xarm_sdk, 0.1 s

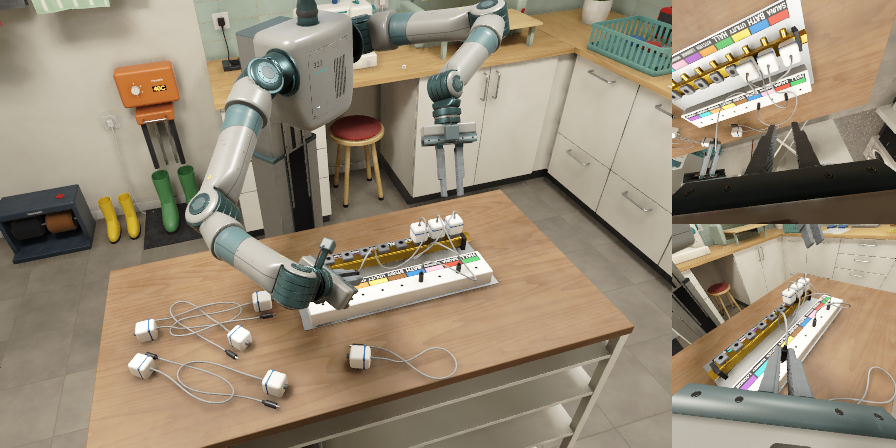R 561 -470 152, -9 79 -60, 98 -4 -21, 12. L 640 -163 250, 39 -43 -82, 75 66 1, 29. Base. Camera 1066 -1105 949, -51 59 -62, 78 62 -5
right.set_servo_cartesian([561.2, -470.5, 151.9, -160.9, -50.5, 72.5])
right.set_gripper_position(76)
left.set_servo_cartesian([639.5, -162.9, 249.6, 179.4, 35.3, 131.0])
left.set_gripper_position(190)
base.move(0.0, 0.0, 0.0)

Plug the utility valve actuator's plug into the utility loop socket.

right.set_servo_cartesian([579.4, -418.6, 127.0, -170.5, -68.6, 84.2])
right.set_gripper_position(0)
left.set_servo_cartesian([639.8, -163.1, 249.0, 179.4, 35.3, 131.0])
base.move(0.2, 0.1, 0.0)
